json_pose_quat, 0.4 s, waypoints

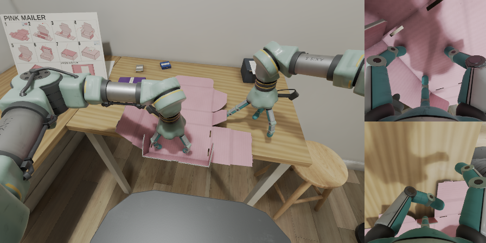R 581 -201 851, -1 -15 -99, -83 56 -7, 126, tips 0 28 103, 62 36 146, -98 56 127. L 466 93 817, 12 -1 -99, 99 -2 12, 87, tips 0 51 147, 45 -26 147, -45 -26 147. Base. Head 8 48. Camera 103 10 1339, 66 9 -75, 14 -99 0
{"right": {"position": [0.581, -0.201, 0.851], "rotation": [0.039, 0.467, -0.881, 0.062], "gripper": 0.126, "thumb": [0.000, 0.028, 0.103], "index": [0.062, 0.036, 0.146], "middle": [-0.098, 0.056, 0.127]}, "left": {"position": [0.466, 0.093, 0.817], "rotation": [0.045, 0.714, 0.697, 0.041], "gripper": 0.087, "thumb": [0.000, 0.051, 0.147], "index": [0.045, -0.026, 0.147], "middle": [-0.045, -0.026, 0.147]}, "base": [0.000, 0.000, 0.000], "head": [0.140, 0.840]}

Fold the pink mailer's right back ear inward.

{"right": {"position": [0.588, -0.139, 0.862], "rotation": [0.068, 0.464, -0.877, 0.106], "gripper": 0.127, "thumb": [0.000, 0.028, 0.102], "middle": [-0.100, 0.058, 0.124]}, "left": {"position": [0.467, 0.094, 0.813], "rotation": [-0.010, 0.716, 0.698, -0.010], "gripper": 0.088, "thumb": [0.000, 0.053, 0.147], "index": [0.046, -0.026, 0.147], "middle": [-0.044, -0.025, 0.148]}, "head": [0.154, 0.836]}
